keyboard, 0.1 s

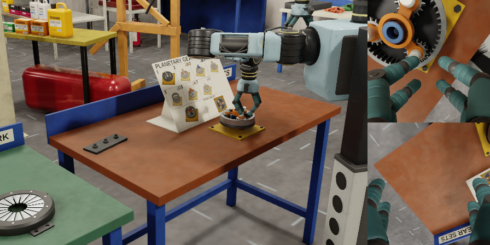R 498 359 1947, 0 100 0, -96 0 -27, 112, tips 19 -66 131, 19 66 131, -19 66 131, -19 -66 131. L 255 614 1687, 0 100 0, 95 0 -32, 24, tips 19 20 130, 19 -20 131, -19 -19 130, -19 19 130. Base. Camera 723, 0 37 93, 100 -1 0

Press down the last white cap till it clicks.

L> f5 middle 0 -1 1
